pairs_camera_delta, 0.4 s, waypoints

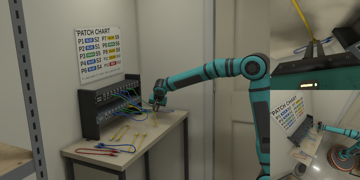R 136 126 1819, -10 64 76, -98 -19 4, 13. Camera 599, -6 -97 -23

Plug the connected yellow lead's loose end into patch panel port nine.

position x=-27 y=-117 z=-44 rotation rx=-1.3 ry=-28.0 rz=-13.3 grip=-13
